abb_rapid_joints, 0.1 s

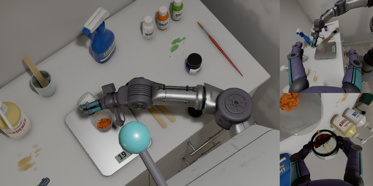R joints 88 27 93 77 -92 -39 -38, 494 -12 124, 51 61 -61, -16 76 63, 42, tips 0 -29 96, 8 23 97, -8 25 97. L joints 149 76 61 108 -23 -62 17, 292 170 318, 23 -89 -39, -90 -4 -43, 83, tips 0 50 96, 8 -49 97, -8 -49 97. Torso joints 306. Camera 99 83 1211, 30 -19 -94, -60 -80 -2
T_ROB_R: MoveAbsJ [88.1,27.0,93.3,77.1,-91.6,-39.2,-37.8], vmax, fine, tool0;
T_ROB_R: g_MoveTo 42.1;
T_ROB_R: Set_thumb [0.0,-29.2,96.1];
T_ROB_R: Set_index [7.6,23.5,96.6];
T_ROB_R: Set_middle [-7.6,25.0,96.8];
T_ROB_L: MoveAbsJ [148.9,75.9,61.0,107.8,-22.8,-62.1,16.6], vmax, fine, tool0;
T_ROB_L: g_MoveTo 83.2;
T_ROB_L: Set_thumb [0.0,50.0,96.0];
T_ROB_L: Set_index [7.6,-49.4,96.7];
T_ROB_L: Set_middle [-7.6,-49.4,96.7];
Set_torso [305.8];

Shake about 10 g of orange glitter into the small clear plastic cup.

T_ROB_R: MoveAbsJ [88.5,27.0,93.2,75.6,-89.4,-40.1,-26.2], vmax, fine, tool0;
T_ROB_R: g_MoveTo 27.2;
T_ROB_R: Set_thumb [0.0,-13.2,93.8];
T_ROB_R: Set_index [7.6,12.2,94.6];
T_ROB_R: Set_middle [-7.6,11.6,94.6];
